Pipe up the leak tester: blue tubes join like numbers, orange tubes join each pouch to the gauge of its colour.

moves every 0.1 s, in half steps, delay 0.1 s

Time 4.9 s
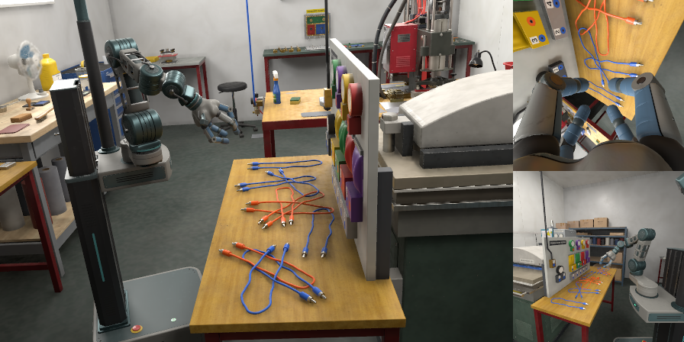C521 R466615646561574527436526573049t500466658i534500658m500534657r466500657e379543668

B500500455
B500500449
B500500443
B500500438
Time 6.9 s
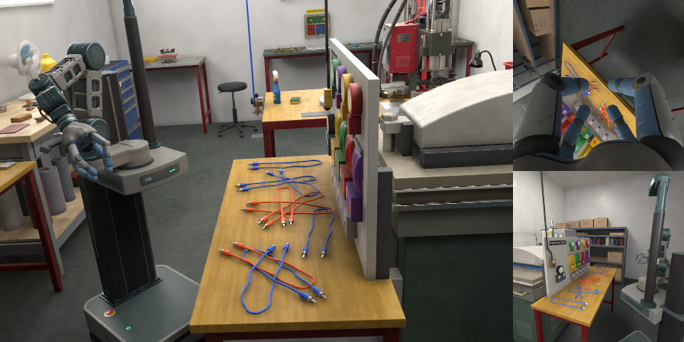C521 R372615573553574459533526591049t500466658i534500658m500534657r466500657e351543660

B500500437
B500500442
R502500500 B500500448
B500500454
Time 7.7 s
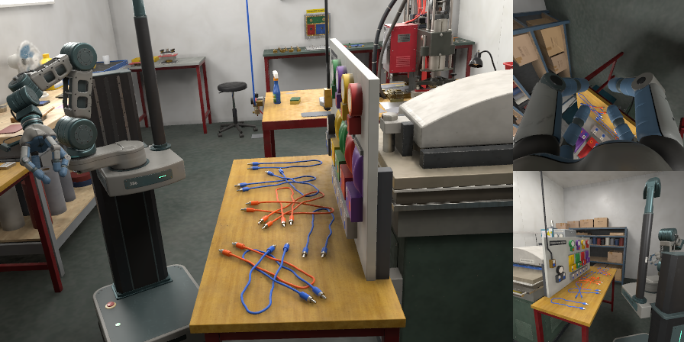C521 R338615574539574445559526577049t500466658i534500658m500534657r466500657e342543664

R502498499 B500500487
hold
R502500499 B505500499
B514500501
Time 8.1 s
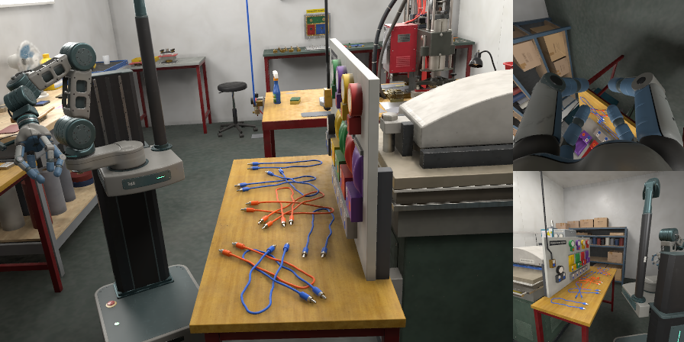C521 R334615575537574444561526575049t500466658i534500658m500534657r466500657e342543665

B526500500
B538500500
B548500500
B555500500
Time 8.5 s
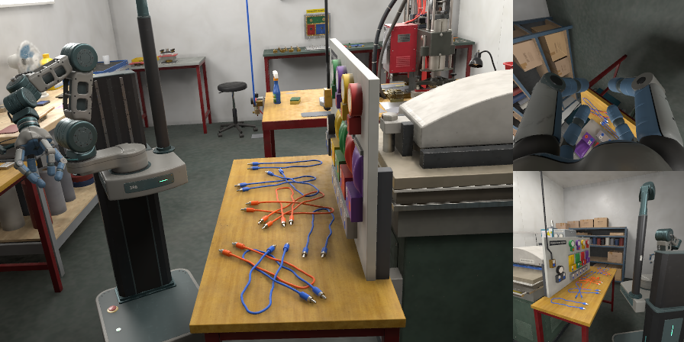C521 R340615563537574444561526574049t500466658i534500658m500534657r466500657e346543656

B560500500
B564500500
B565500499
B564500499
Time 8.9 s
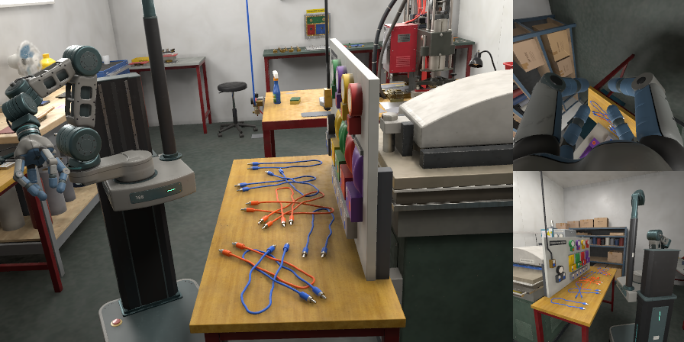C521 R351615539537574444561526575049t500466658i534500658m500534657r466500657e357543632

B560500499
B554500500
B546500500
B536500500
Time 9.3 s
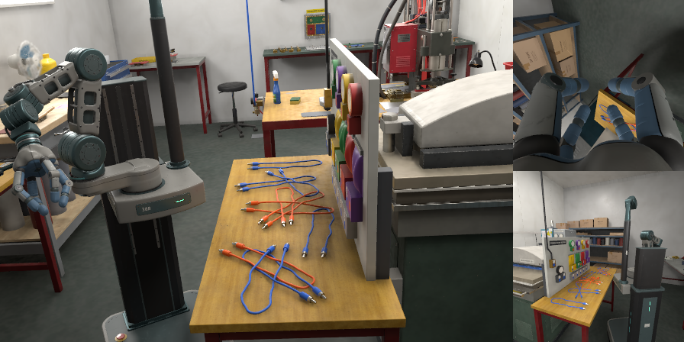C521 R362615514537574444561526575049t500466658i534500658m500534657r466500657e370543604

B525500500
B514500500
B504500502
B500500508
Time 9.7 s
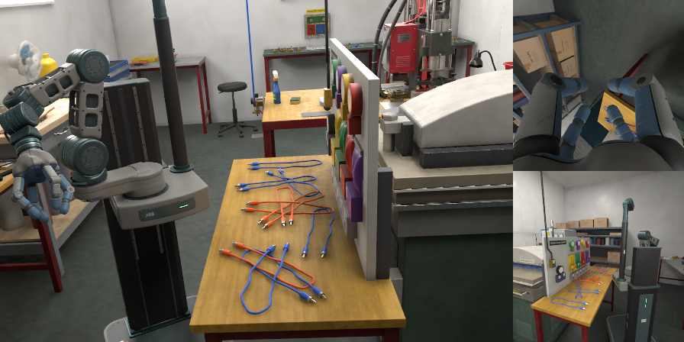C521 R366615507536574444561526575049t500466658i534500658m500534657r466500657e373543598

B499500518
B500500528
R504500499 B500500537
B500500544
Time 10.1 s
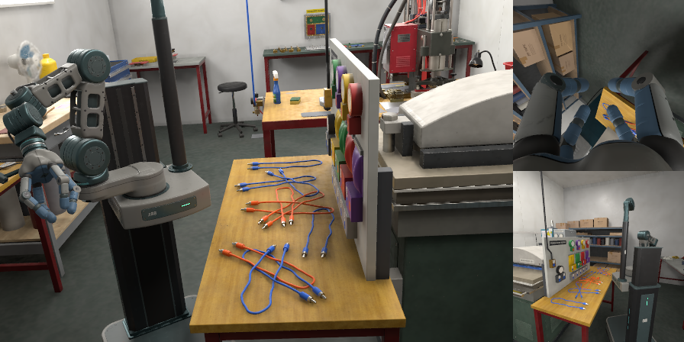C521 R374615506541574447556526579049t500466658i534500658m500534657r466500657e375543597

B500500552
B500500558
B500500564
B500500569
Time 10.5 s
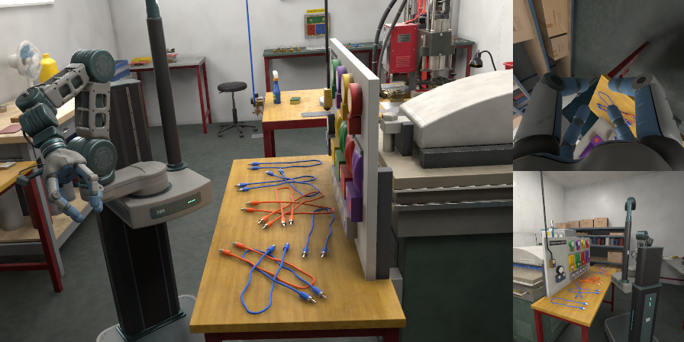C521 R391615505548574453543526586049t500466658i534500658m500534657r466500657e378543595

B500500575
R502500500 B500500578
B500500580
B500500581
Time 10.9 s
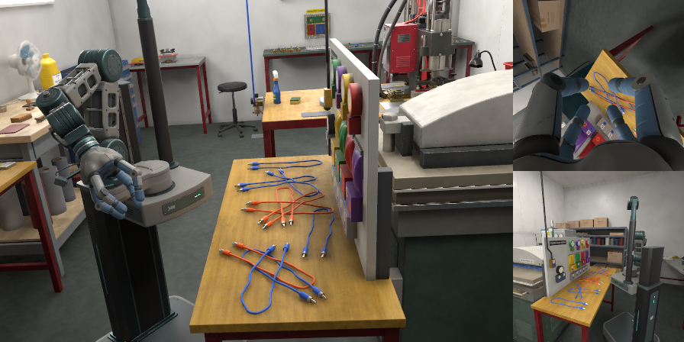C521 R418615509557574465523526594049t500466658i534500658m500534657r466500657e384543593

B500500582
B500500581
B500500580
B500500577
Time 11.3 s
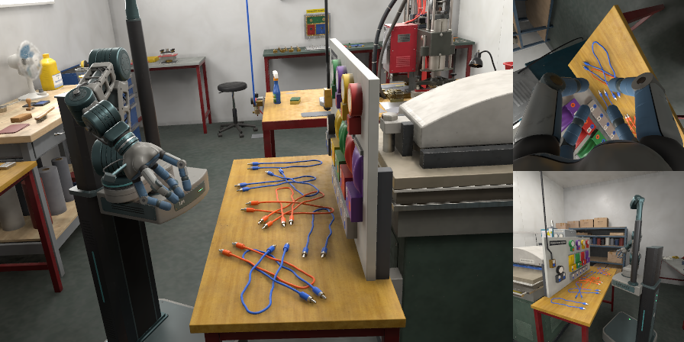C521 R447615520565574482496526596049t500466658i534500658m500534657r466500657e393543593

B500500572
B500500567
B500500561
B500500555
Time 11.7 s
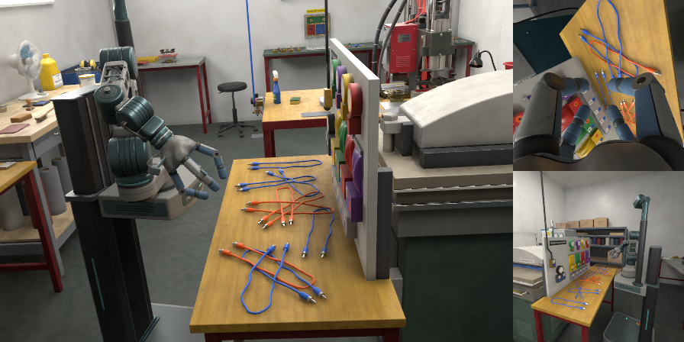C521 R465615533567574495479526594049t500466658i534500658m500534657r466500657e397543594

R498500499 B500500547
B500500539
B500500531
B500500522
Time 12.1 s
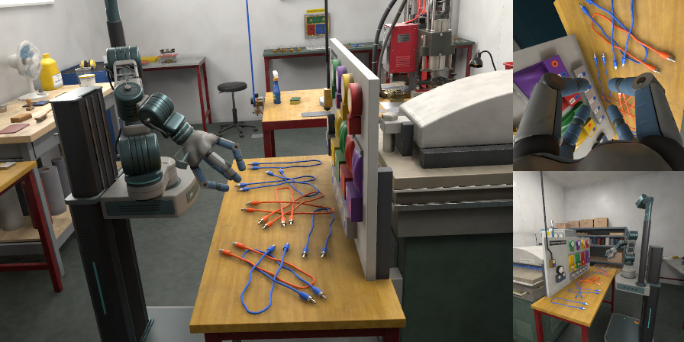C521 R476615544567574504466526590049t500466658i534500658m500534657r466500657e401543595

B500500513
R499500499
hold
hold
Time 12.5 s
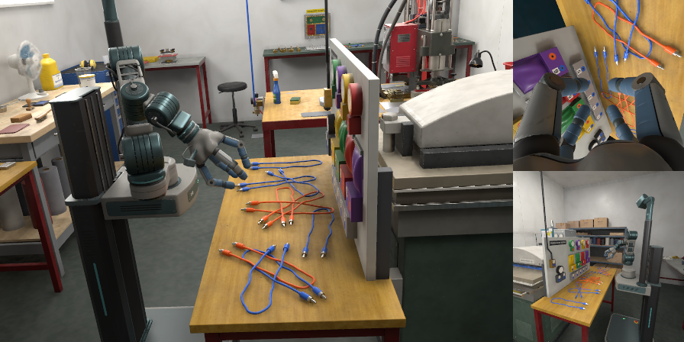C521 R478615546567574506463526589049t500466658i534500658m500534657r466500657e402543595

hold
hold
E512504
E539511
E570521
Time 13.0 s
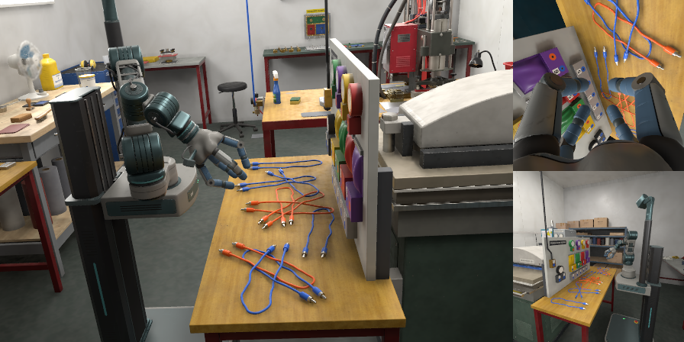C521 R478615546567574506463526589049t500466658i534500658m500534657r466500657e402543595

E591527
E592527
E571521
hold
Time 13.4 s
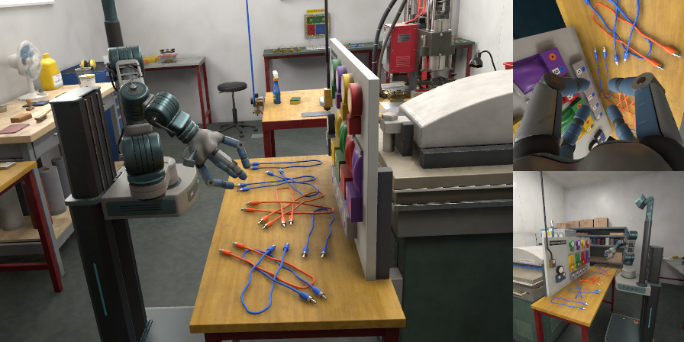C521 R478615546567574506463526589049t500466658i534500658m500534657r466500657e402543595

hold
hold
hold
hold
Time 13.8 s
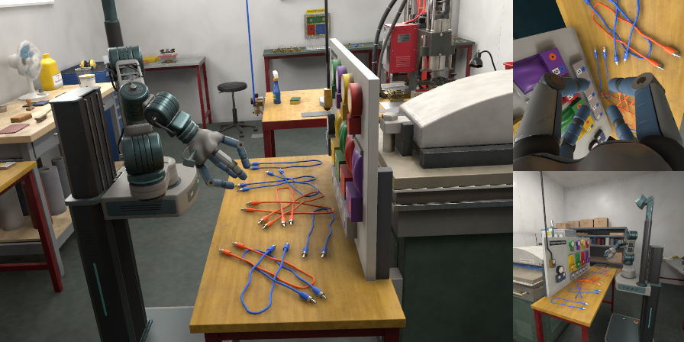C521 R478615546567574506463526589049t500466658i534500658m500534657r466500657e402543595

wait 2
R503504518500500508500
R507510537499498517500
R515518562499496525500
R518524578500496534500
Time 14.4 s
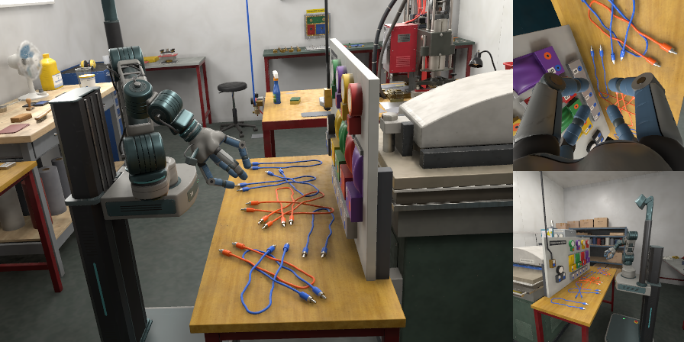C521 R479616550562578506461524589049t500466658i534500658m500534657r466500657e402544598

R520528590500496540500
R522530598499494544500
R523530600499494544500
R522530598501494544500
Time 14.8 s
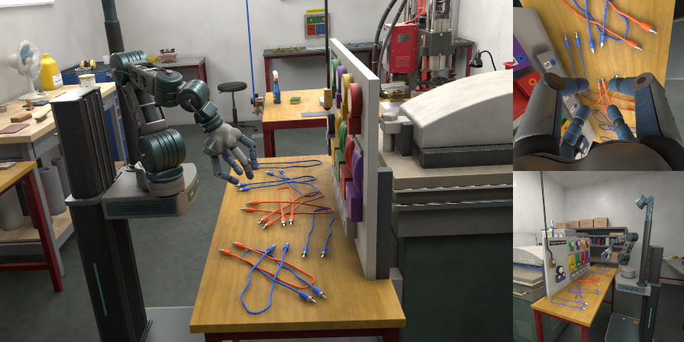C521 R482623568539592508453512588049t500466658i534500658m500534657r466500657e402547604

R522530598501494544500
R521530596500494542500
R521532596500494542500
R521532594502494541500
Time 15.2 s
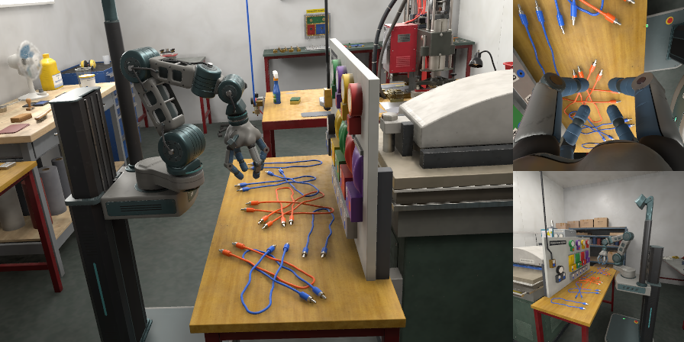C521 R486629589508599509448496586049t500466658i534500658m500534657r466500657e414545601

R520530592502494539500
R520530592504494539500
R520532590504494539500
R521534588504496539500
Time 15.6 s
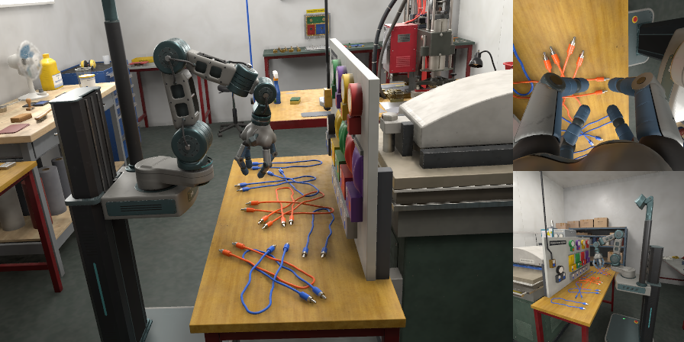C521 R489636608478597510448480583049t500466658i534500658m500534657r466500657e439540603

R520536586505496536500
R517542583504496534500
R515550575504496532500
R514556565504496528500
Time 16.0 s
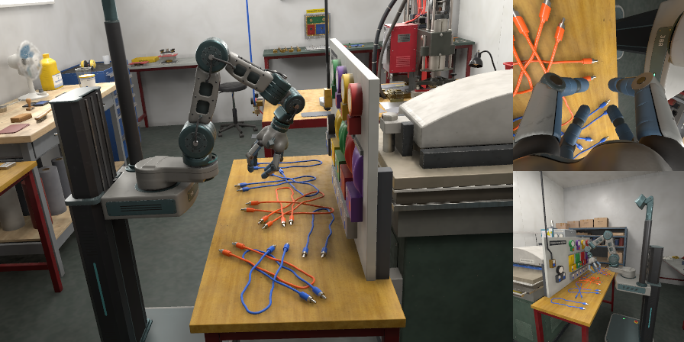C521 R492643627452587511453465581049t500466658i534500658m500534657r466500657e467544611

R510560547504498520500
R506558532504500511500
R503546516502500506500
R502532506
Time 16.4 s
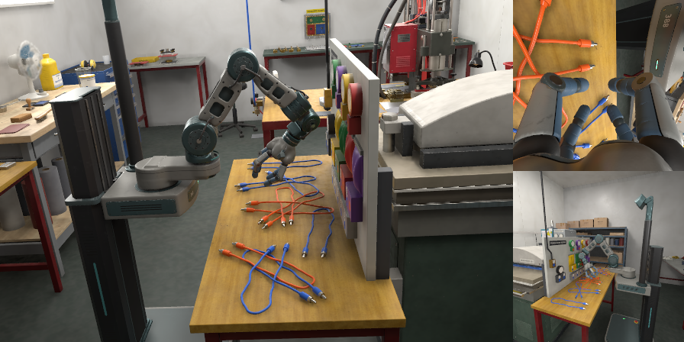C521 R494656638438577511459455579049t500466658i534500658m500534657r466500657e488556619

R500516500
hold
R500500500
hold
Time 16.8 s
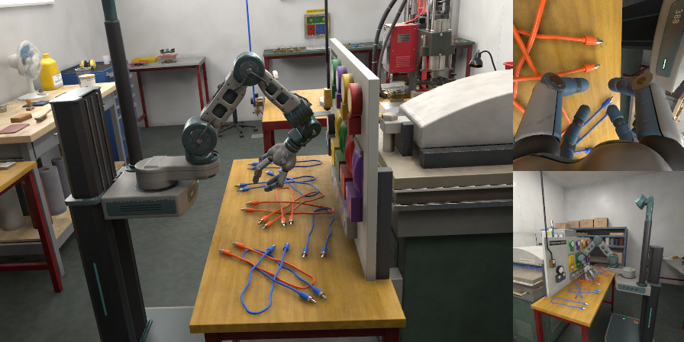C521 R494659638437577511459455579049t500466658i534500658m500534657r466500657e489557619

R497500499t500504500i495500500m500496500r504500500
R489502491501500502500
R480504481502500506500t500502500i498500500m500499500r501500500
R470512472500500508500t500508497i488500495m500488496r512500496
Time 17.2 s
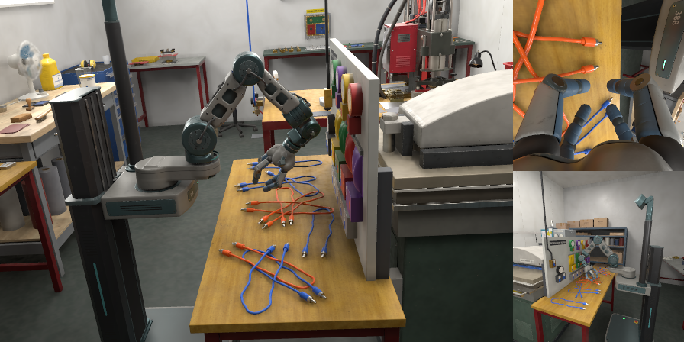C521 R493660637437577511459454579043t500469658i531500658m500531657r469500657e489556618

R465522467501500510500t500501500i498500500m500499500r501500500
R468534472500500508500t500508497i489500496m500489496r510500496
R477540480t500497501i504500502m500504502r496500502
R486536490501500502500r497500502
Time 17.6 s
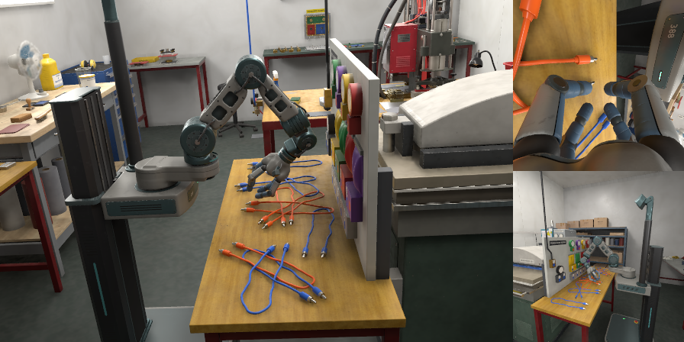C521 R486665631432573512462451579031t500474656i524500655m500525655r475500655e491559614

R494526495
R499514498
hold
hold
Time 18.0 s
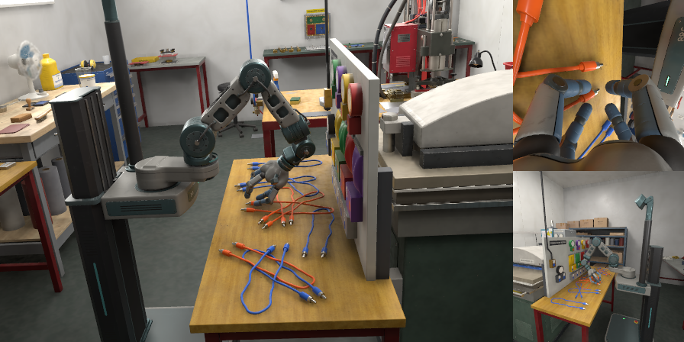C521 R485670630432572513462451579040t500471657i529500657m500529657r471500658e494562613

hold
hold
R500504500
R500508500
R502510499
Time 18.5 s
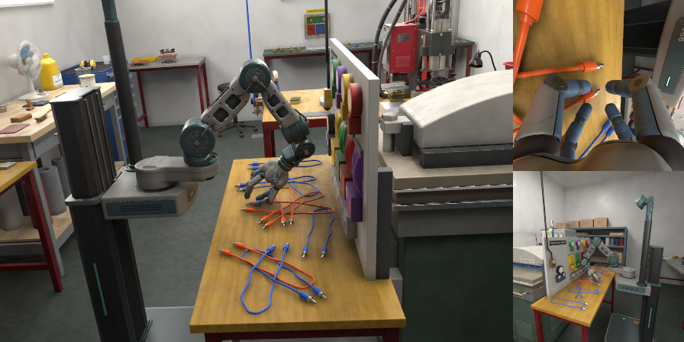C521 R485670630432572512462451579040t500470657i529500657m500530657r471500658e494562614

R500510500
R500508500
R500508500
R500508500
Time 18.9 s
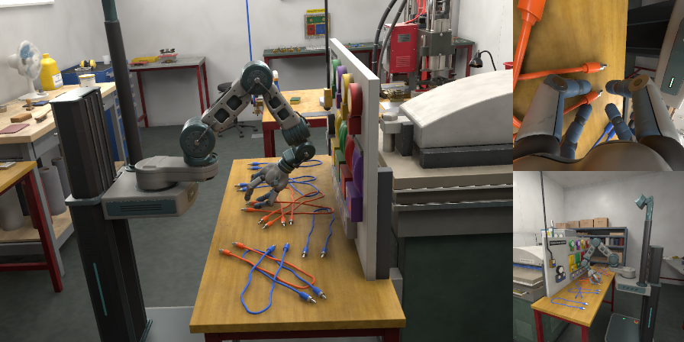C521 R485672630432572512462451579040t500471657i529500657m500530657r471500658e495563614

R500500500
Rt500499501
Rr498500500
Rt500499501
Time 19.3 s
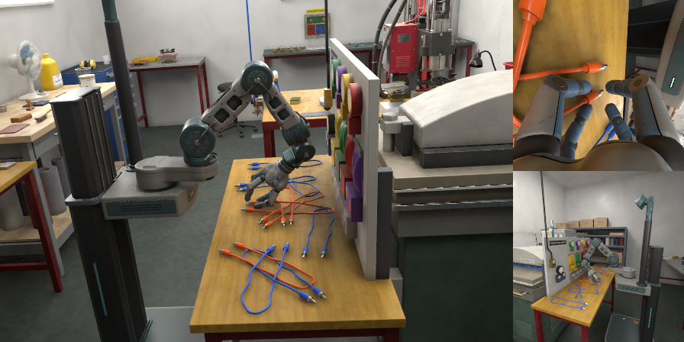C521 R485672630432572512462451579040t500471657i529500657m500530657r472500657e495563614

hold
hold
hold
Rt500501500i499500500m500498500r502500500
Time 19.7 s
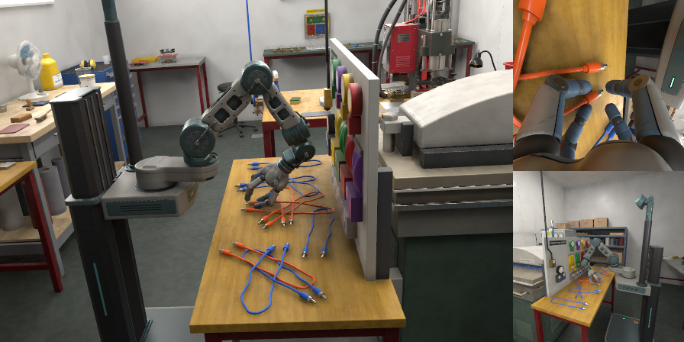C521 R485672630432572512462451579039t500471657i529500657m500530657r471500657e495563614

Rt500505499i493500498m500493498r506500498
R501500502t500509497i487500495m500487495r512500496
Rt500510496i486500494m500486494r514500494
R500500500t500497501i504500502m500503502r497500502
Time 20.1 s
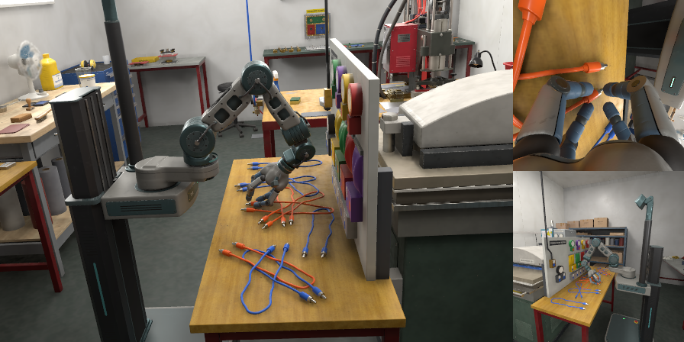C521 R485672630432572512462451579026t500477656i521500655m500522655r477500655e495563614

hold
Rt500493503m500510504r491500504
Rt500497501r495500502
Rt500499500r499500500
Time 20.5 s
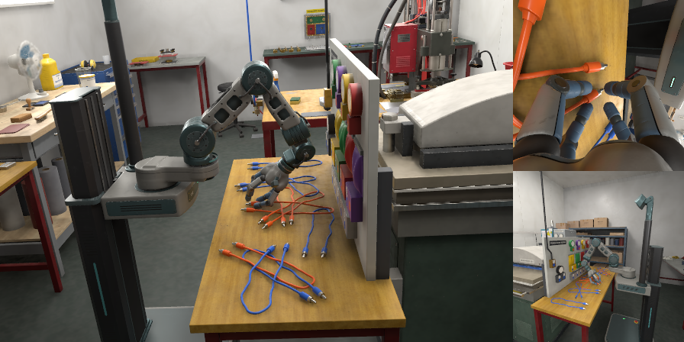C521 R485672630432572512462451579035t500472658i527500657m500526657r472500658e495563614

hold
R500502500
R500504500
hold
R500504500t500504500i494500500m500495500r504500500
hold
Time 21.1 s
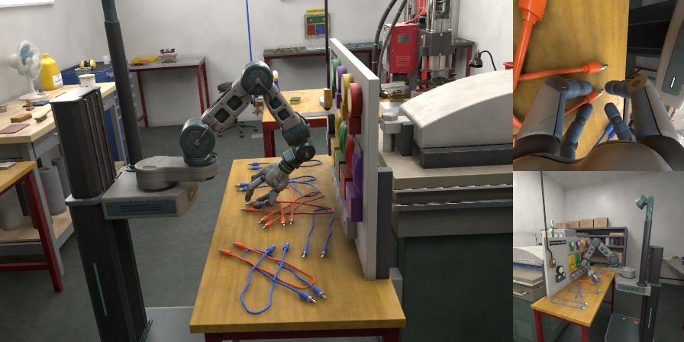C521 R485673630432572512462451579036t500473657i527500658m500528657r473500657e496564614

R500504500t500504500
R500504500t500504500i494500499m500495500r504500500
R498506501t500499500i494500499m500495500r499500500
Ri495500500
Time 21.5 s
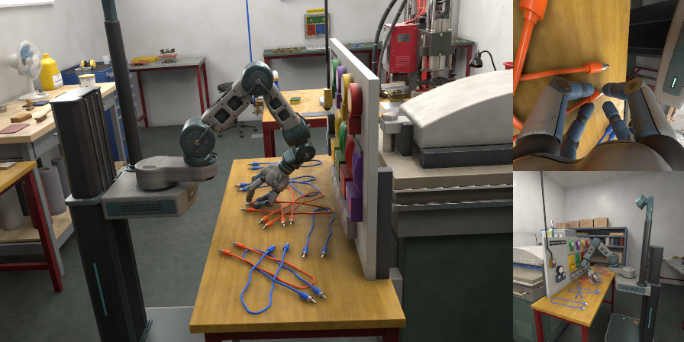C521 R485673630432572512462451579026t500477657i521500658m500523657r477500657e496564614

Ri496500500m500495500
Rt500498501i496500500m500495500r498500501
Ri495500500m500495500r497500501
Rt500497501m500495500
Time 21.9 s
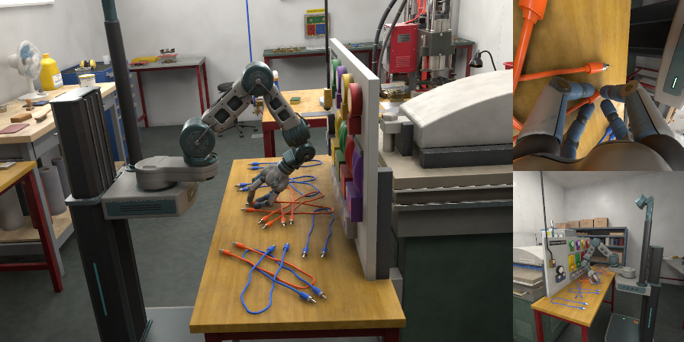C521 R485674630432572512462451579020t500478656i516500657m500517657r478500656e496564614

Ri496500500m500495500
Ri495500500m500495500
R500502500i495500500m500495500
Ri495500500m500494500
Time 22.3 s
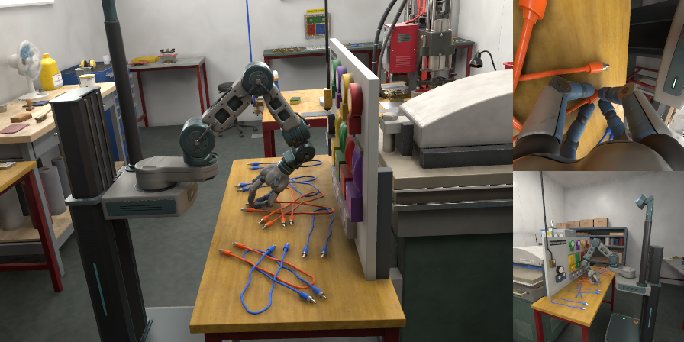C521 R485674630432572512462451579015t500478656i511500658m500512658r477500656e496564614

R500500500t500502499i491500495m500491495r505500498
Rt500519490i468500476m500468476r529500483
Rt500532479i452500452m500452452r546500463
Rt500530480i455500455m500454455r543500466
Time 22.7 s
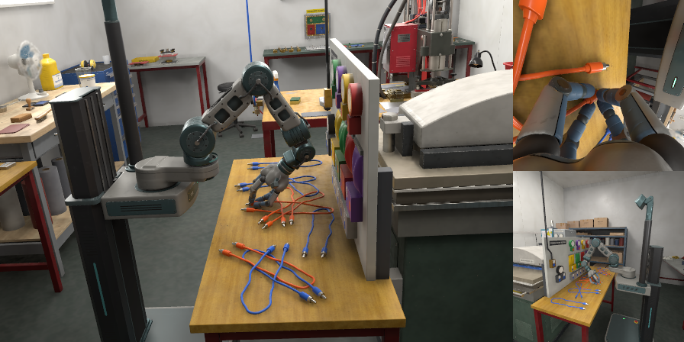C521 R485674630432572512462451579010t500480655i508500657m500509657r480500655e496564614

R499498498t500524485i460500463m500460463r537500473
Ri460500464
hold
Rm500460464
R500492500
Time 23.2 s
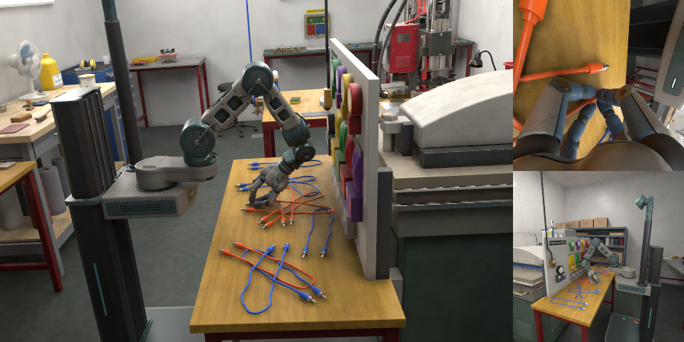C521 R485673630432572512462451579009t500480654i508500657m500508657r481500655e496564614

R498476501500502500500
R496456501497510497500
R492436500491522492500
R487428500488536489500
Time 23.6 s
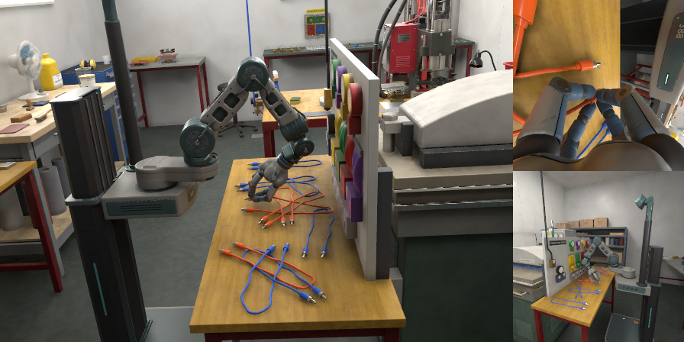C521 R485667630434574515465453581009t500480654i508500657m500508657r481500655e492560613

R483434499486546488500t500526483i458500460m500458460r539500470
R481446500486550490500t500529480i455500453m500454453r543500464
R481456500489552491500t500532477i452500446m500452446r546500458
R483462499491554492500t500533475i451500443m500451443r548500455
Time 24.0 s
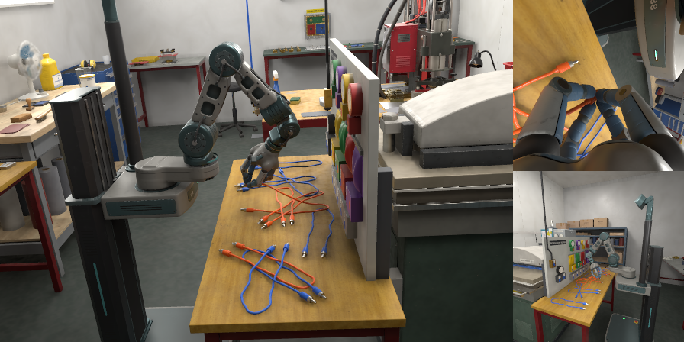C521 R482654631448581526491464593009t500481654i507500657m500508657r481500655e474547609

R485466498494554494500
R489470499494548494500t500533476
R494478500494538495500
R497484499497532497500e451494492
